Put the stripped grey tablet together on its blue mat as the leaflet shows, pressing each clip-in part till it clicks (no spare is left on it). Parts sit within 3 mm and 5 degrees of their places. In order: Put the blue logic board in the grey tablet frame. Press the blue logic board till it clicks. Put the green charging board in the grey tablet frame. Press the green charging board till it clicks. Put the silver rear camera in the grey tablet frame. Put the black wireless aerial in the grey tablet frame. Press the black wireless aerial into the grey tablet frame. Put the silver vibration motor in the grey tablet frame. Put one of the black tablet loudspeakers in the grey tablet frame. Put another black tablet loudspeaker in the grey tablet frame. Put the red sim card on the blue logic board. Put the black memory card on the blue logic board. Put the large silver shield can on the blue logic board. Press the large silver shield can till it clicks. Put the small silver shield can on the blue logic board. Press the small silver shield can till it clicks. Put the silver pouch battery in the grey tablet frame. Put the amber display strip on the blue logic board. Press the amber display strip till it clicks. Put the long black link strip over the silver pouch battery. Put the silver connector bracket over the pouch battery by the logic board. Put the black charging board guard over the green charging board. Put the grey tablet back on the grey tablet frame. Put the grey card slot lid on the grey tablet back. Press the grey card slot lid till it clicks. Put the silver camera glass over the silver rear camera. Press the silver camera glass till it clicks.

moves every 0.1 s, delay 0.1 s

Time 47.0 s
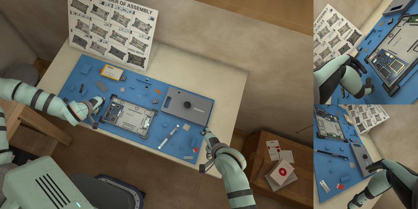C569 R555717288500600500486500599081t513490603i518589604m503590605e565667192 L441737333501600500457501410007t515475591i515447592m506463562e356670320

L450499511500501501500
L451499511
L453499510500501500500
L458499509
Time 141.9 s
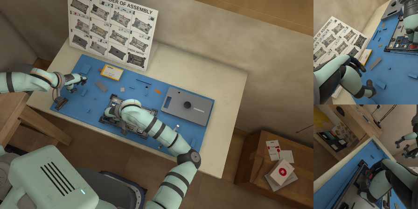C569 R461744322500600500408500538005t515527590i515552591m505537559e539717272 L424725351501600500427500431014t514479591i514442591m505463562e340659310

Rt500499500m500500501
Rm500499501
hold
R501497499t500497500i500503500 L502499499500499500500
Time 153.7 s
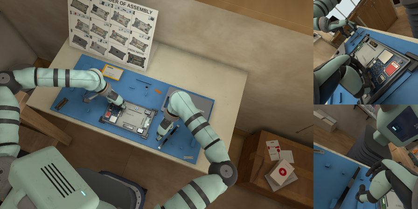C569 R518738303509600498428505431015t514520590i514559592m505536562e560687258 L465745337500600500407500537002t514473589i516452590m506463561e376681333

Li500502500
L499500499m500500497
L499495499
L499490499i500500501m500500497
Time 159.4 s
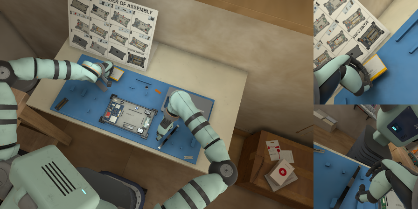C569 R518738304509600498428505431015t514520590i514559592m505536562e560687258 L454739375500600500465500406000t515467590i516456591m506462553e384659329

L518498461500497500500
L520498457
L521498455499498500500e526488494
L521499455499497500500e529488493
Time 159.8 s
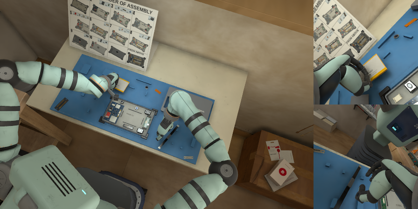C569 R518738303509600498428505431015t514520590i514559592m505536562e560687258 L462738358500600501468501405000t515467590i516456591m506462553e390655327

L520499455500497500500
L521498455500497500500
L521498455
L520498455499498500500
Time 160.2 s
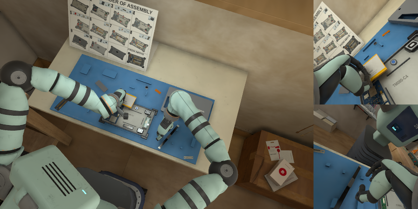C569 R518738303509600498428505431015t514520590i514559592m505536562e560687258 L471738338500600501473501404000t515467590i516456591m506462553e403650323

L518499459499497500500
L516501465
L511504475500499500500
L504508488
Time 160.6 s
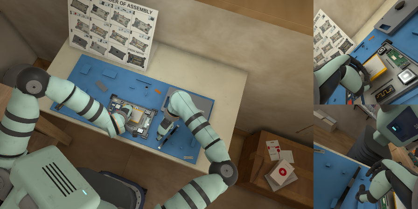C569 R518738303508600498428505431015t514520590i514559592m505536562e560687258 L479739321500600500475500403000t515467590i516456591m506462553e417647317

L500507496
L499503498
hold
hold
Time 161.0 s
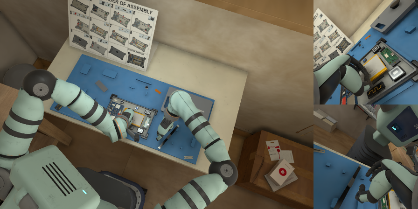C569 R518738303508600498428505431015t514520590i514559592m505536562e560687258 L480742320500600500476500403000t515467590i516456591m506462553e421648315

L499501500500499500500
L498503500
L498503500500499500500
L498503500
L499503499
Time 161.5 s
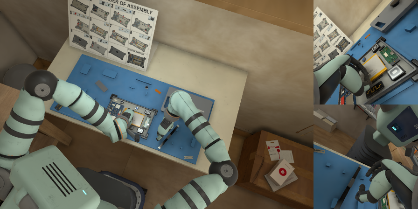C569 R518738303508600498428505431015t514520590i514559592m505536562e560687258 L479744320500600500477500403000t515467590i516456591m506462553e422649316

L499503499
L499504499
L499505499
L499507499
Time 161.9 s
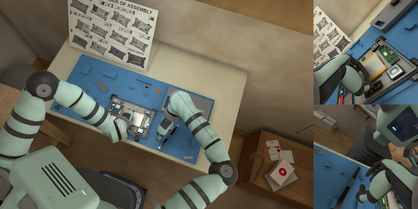C569 R518738303509600498428505431015t514520590i514559592m505536562e560687258 L479745320500600500477500403000t515467590i516456591m506462553e423650316

L499508499
hold
L499507499
hold
hold
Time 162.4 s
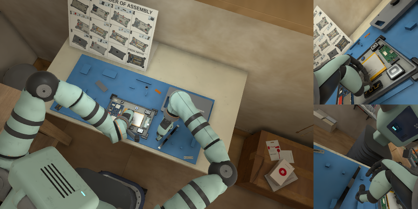C569 R518738303509600498428505431015t514520590i514559592m505536562e560687258 L479745320501600501477501403000t515467589i516456590m506462553e423651316

L500499500500500500500
hold
hold
hold
L499498499
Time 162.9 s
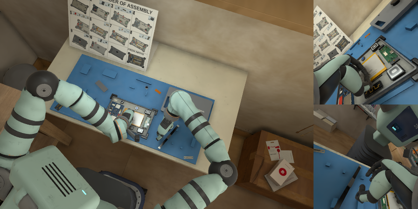C569 R518738303509600498428505431015t514520590i514559592m505536562e560687258 L479745320501600501477501403000t515467590i516457591m506462553e423650316

hold
hold
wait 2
L499501499t501494497i501505497
L499506499t500501500i500501500
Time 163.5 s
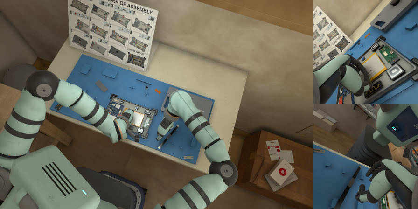C569 R518738303508600498428505431015t514520590i514559592m505536562e560687258 L479745320501600501477501403000t514467590i516457591m506462553e423650316

L499508498499500501500i500499500
Lt500502501i499498501
Lt500503501i499497501
Lt500504502i499496502
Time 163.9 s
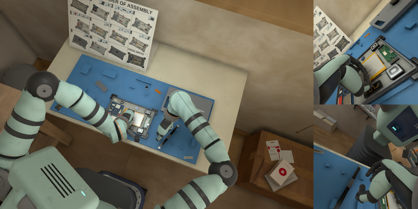C569 R518738303509600498428505431015t514520590i514559592m505536562e560687258 L479745320500600501477501403000t514467589i516456589m506462553e423651316

Lt501508502i499492503m500501504
Lt501509503i498490504m500501506
Lt501510504i498489505m500501506
Lt501510504i498488505m499500505
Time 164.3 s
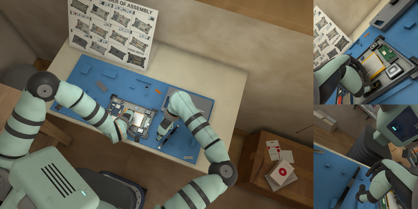C569 R518738303509600498428505431015t514520590i514559592m505536562e560687258 L479745319500600500477500403000t514469588i516454588m506464557e423651316

L498504500t500510504i497488505m499500504
L498501500t500507504i498492505
L498499500t500502501i499499502
L498498500t501495499i501506499m500500498
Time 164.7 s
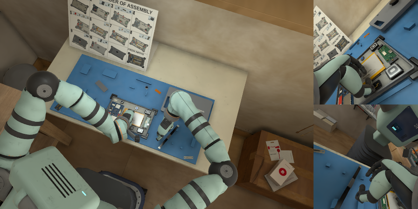C569 R518738303508600498428505431015t514520590i514559592m505536562e560687258 L480745319500600500477500403006t515475590i515448591m505464562e423650316

L498495500t501490496i502510496
L498492499t501490496i502510496m500500497
L499491499t499502502i499495502m500500502
L499492499t499506503m500500502
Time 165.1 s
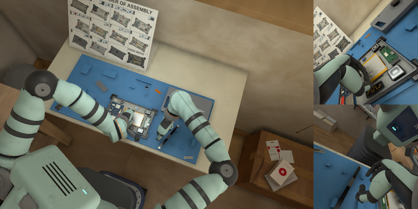C569 R518738303508600498428505431015t514520590i514559592m505536562e560687258 L479743320500600500477500403000t515467588i517456588m505464560e422649315

L499494499
Lm500500501
L499498500
hold
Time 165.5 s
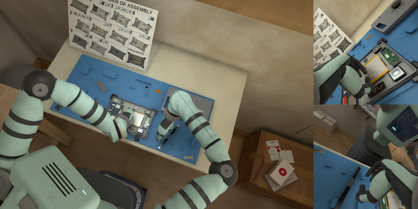C569 R518738303508600498428505431015t514520590i514559592m505536562e560687258 L479741320500600500477500403004t515473590i515449591m505464562e421648315

hold
Le494511510
Le484529524
Re499503502 L498500499e480545530
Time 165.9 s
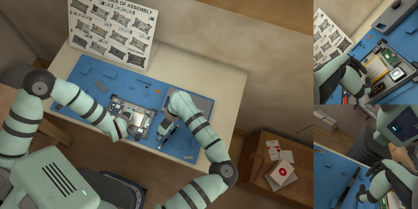C569 R518738303508600499428505431015t514520590i514559592m505536562e560687258 L480741319500600500477500403004t514473590i515448591m505464562e418653320

L498500500e481553528
Le482555523
Le483556518
Le487560512
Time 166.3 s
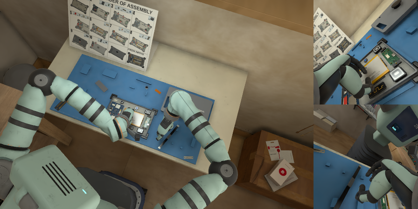C569 R518738304509600498428505431015t514520590i514559592m505536562e560687258 L479741320499600500477499403004t514473590i515448591m505464562e412670328

Le490562506
Le493562500
Le496558495
Re499508502 Le498537495
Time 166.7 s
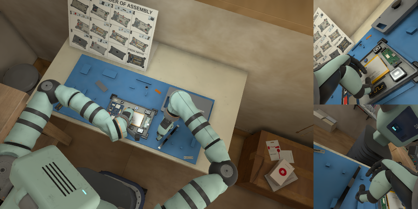C569 R518738303508600498428505431015t514520590i514559592m505536562e560687258 L479741320500600499477499403004t514473590i515448591m505464562e408694331

hold
R499497501500501500500t501504500i501496500e498513502 L498497499501501500500t500496500i500503500
R499494507501505500500t501505500i501495500e496522503 L493492500501504500500t500497500i500502500
R497492516501510500500i501495500e493518508 L484490503500511500500t500500501i500500501
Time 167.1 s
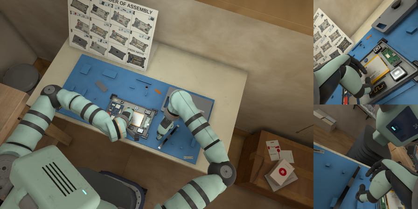C569 R518737304508600498427505432013t514522590i514557592m505536562e560691258 L479741320500600500476500403002t515472590i515450591m505464562e407703330

R493493530500518501500i500495500e487510516 L470493506499521500500t500499500i500501500
R491496543500525502500i500495500e482509521 L457497510499529500500t501495498i501505498m500499499
R491497550501529502500t500501500i500495500 L450499512500534499500t500498500i500502500m500499500
R491498551502531501500t500502500i501496500 L448500511500536499500t500497499i500504499
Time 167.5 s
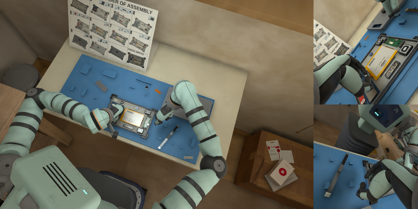C569 R516735322504600495407502463005t515525590i515550592m505536562e553697267 L462739324500600499438499421000t515468589i516453591m505463561e379715329

R492498551503531501500t500503500 L448499511500536500500t500502501i500499501
R493498551504531501500t500503500 L449498511500537500500t500501501m500500501e431504469
R493498551504531501500t500504500i500499500 L450498511500537500500e441498468
R493500548504529500500t500502500 L450499512500536500500e452494470
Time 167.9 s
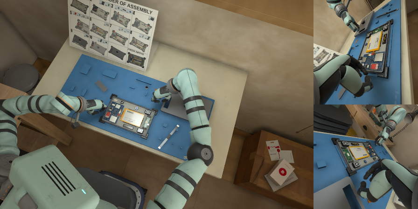C569 R513735345501600496400501509001t515529590i516548592m505536562e542697276 L440738330499600500406499466000t515469590i516452592m505463562e348717317

R494504540504525500500t500501499i500497499 L449499512500536500500e463492474
R497508529504518500500t500502500i499500500 L449499512499536500500e474492480
R499512515503509499500t500501499i500498499 L450498512499536500500e483491488
R501513503502503499500t500501500i500501500 L452498511499536500500e490490494
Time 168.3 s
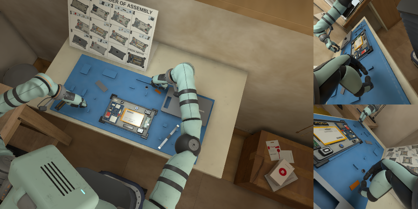C569 R511739359500600499406500535000t515531590i516547591m505536562e534697281 L417739336500600501402500520000t515469591i516452592m505463562e334713307

R501507499 L455498510499534500500e495489499
L461499508499529500500e499488503
L474504505500519501500e501496503
L487506502500510501500
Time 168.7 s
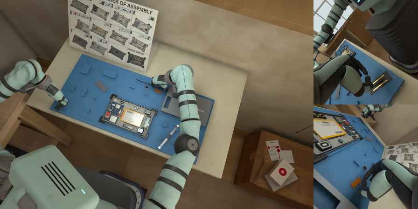C569 R511741359500600500406500535000t515531590i516547591m505536562e534698281 L402739340501600500417501556000t515469591i516452592m505463562e332710306

L496504500
hold
L500498498500500501500
L500498498
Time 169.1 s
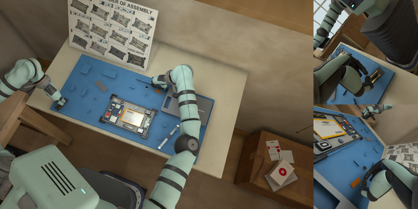C569 R511741359500600500406500535000t515531590i516547591m505536562e534698281 L400741340500600500421500561000t515469591i516452592m505463562e332710306

hold
hold
R500499497 L501498499
L502498498
hold
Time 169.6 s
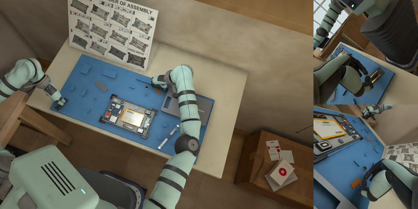C569 R511741359500600500406500535000t515531590i516547591m505536562e534699281 L400741340500600500421500561000t515469591i516452592m505463562e332710307

hold
hold
R500504495
R500510493
R501512494
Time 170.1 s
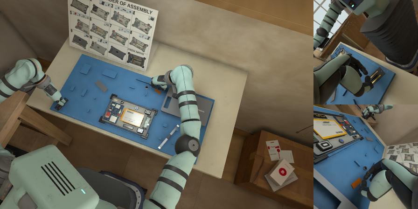C569 R511742358500600500406500535000t515531590i516547591m505536562e535699280 L400741340500600500421500561000t515469591i516452592m505463562e332710307

R500509497
R497504498
R494500498
R493500498 L500499499
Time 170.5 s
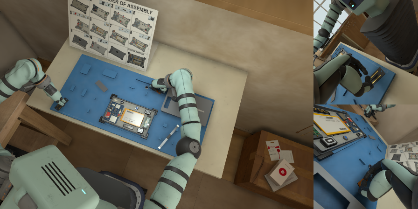C569 R510746358500600500406500535000t515531590i516547591m505536562e536702279 L400741340500600500421500561000t515469591i516452592m505463562e332710307

R494499498t500501501i500501502
R497494498i499501502
R499489498
R500486498
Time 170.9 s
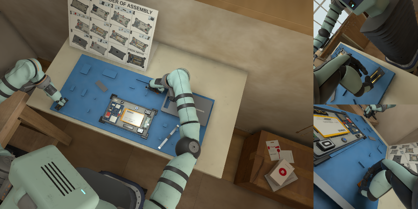C569 R508745358500600500406500535000t515532591i515547592m505536562e536701279 L400741340500600500421500561000t515469591i516452592m505463562e332710307

R500487498i500500499
R500491498
hold
R501498498
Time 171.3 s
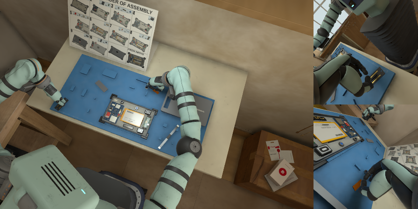C569 R508741358500600500406500535000t515532591i515547592m505536562e536700280 L400741340500600500421500561000t515469591i516452592m505463562e332710307

hold
R501499498500501500500t500497500i500503500
R501498498500505500500t499491500i499508500
R502498498500510500500t499486500i498513500
R503498499500516500500t499487501i498512500
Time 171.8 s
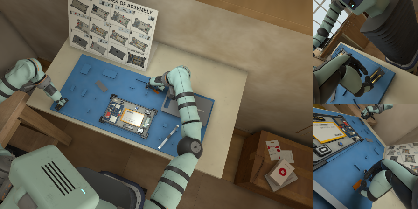C569 R508741358500600500408500538002t515529591i515550592m505536562e537700279 L400741340500600500421500561000t515469591i516452592m505463562e332710307

R504499499501519501500t499491501
R503501499501515501500t500496500
R502502499500510501500t500499499
hold
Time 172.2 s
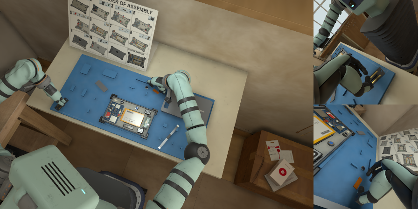C569 R509742358500600500419500559021t514516592i514562592m505536562e543701275 L400741340500600500421500561000t515469591i516452592m505463562e332710307

R500499498500501500500
hold
hold
hold
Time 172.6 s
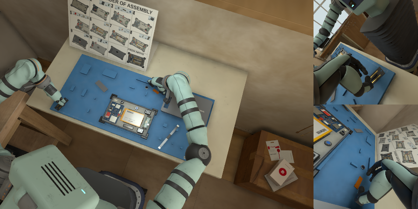C569 R509742358500600500422500563021t514516591i514562592m505536562e544701274 L400741340500600500421500561000t515469591i516452592m505463562e332710307

R500499499
R499505498
R498510496
R499510496e499504500
R500507498
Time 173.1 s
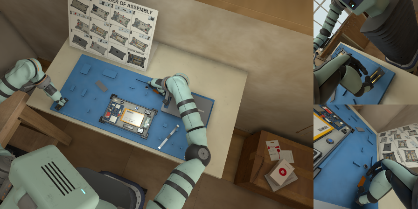C569 R509746357500600500422500563021t514516591i514562592m505536562e544702274 L400741340500600500421500561000t515469591i516452592m505463562e332710307

R500503498
R500501498
hold
Rt500503500i500498501
Rt500505500i500496501
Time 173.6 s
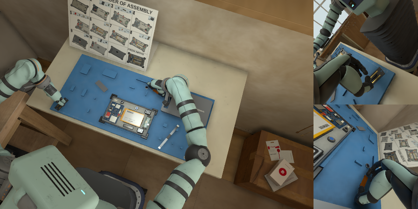C569 R509747357500600500422500563020t514517590i514562591m505536562e544703273 L400741340500600500421500561000t515469591i516452592m505463562e332710307

hold
Ri501495501
Rt500499500i500499500
Rt500502499i500497499m500500499
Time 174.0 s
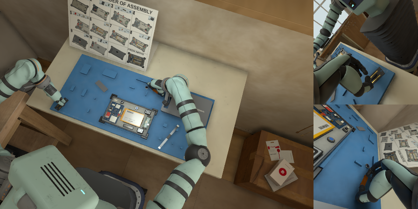C569 R508747357499600500422499563016t514519591i514559592m505536562e544703273 L400741340500600500421500561000t515469591i516452592m505463562e332710307

Rm500500498
R501498498t501504499i501496499m500500497
R501495498
R500491499m500500497
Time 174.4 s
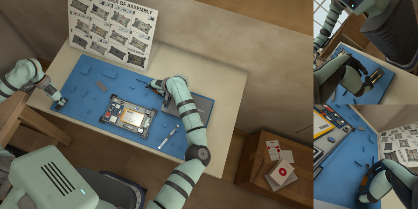C569 R509746357500600500422500563016t514519591i514559591m505536559e544702273 L400741340500600500421500561000t515469591i516452592m505463562e332710307

R500490499t500505499i500495499
R500493498
Rt500507498i501494498m500500497
hold
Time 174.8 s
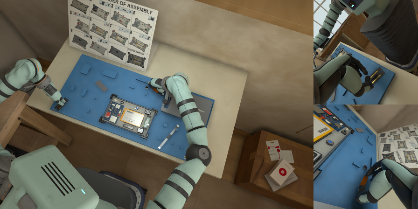C569 R508744357500600500422500563016t514519591i514559592m505537557e544701273 L400741340500600500421500561000t515469591i516452592m505463562e332710307

hold
Ri501493498m500501498
R500497498
R498492497501502500500
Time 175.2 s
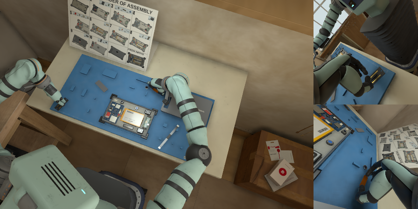C569 R508744357500600500422500563017t514519591i514559592m505537554e544701273 L400741340500600500421500561000t515469591i516452592m505463562e332710307

R495489496501505500500
R488492494500510500500
R482496493499514500500
R479498492500516500500
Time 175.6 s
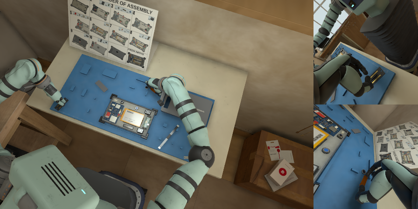C569 R503741355500600500432500573017t514519591i514559592m505538553e547698272 L400741340500600500421500561000t515469591i516452592m505463562e332710307

R477498491500517500500
R477498490500518500500
R477499490500518501500
R477499490500518501500t500504499i500497499m500500499
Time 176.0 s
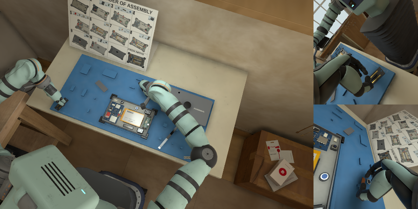C569 R494741353501600500451500587008t514525589i515553590m505538553e547695272 L400741340500600500421500561000t515469591i516452592m505463562e332710307

R478498491500517500500t500497502i499500502m500499509
R486498494501511500500t500500502i500497502e493493506
Rt500501501
Rt501504500i501495500
